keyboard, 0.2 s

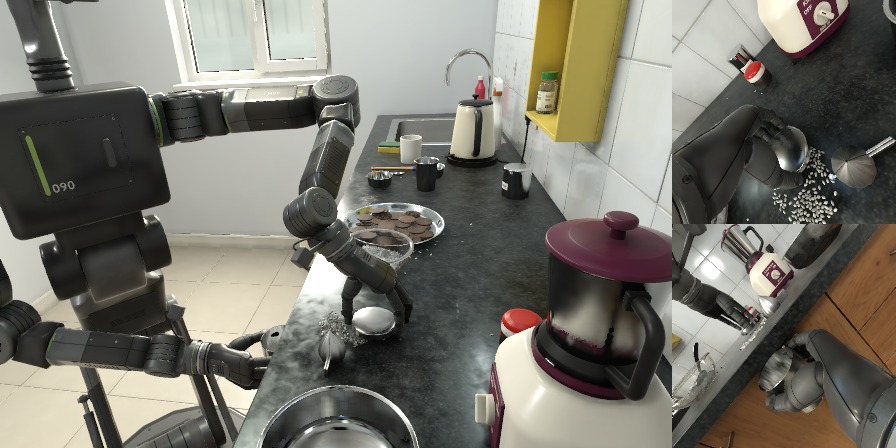R -138 556 655, 84 9 54, 54 0 -84, 68, tips 15 5 124, 21 88 125, 4 89 125, -12 89 121, -28 89 109. L 37 476 609, 1 100 0, -96 1 27, 72, tips 14 -2 124, 22 -89 125, 4 -89 125, -13 -82 121, -28 -84 109. Camera 1410, -3 42 91, 100 6 0

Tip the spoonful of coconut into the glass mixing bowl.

R> x15 L> d17 s5 x15
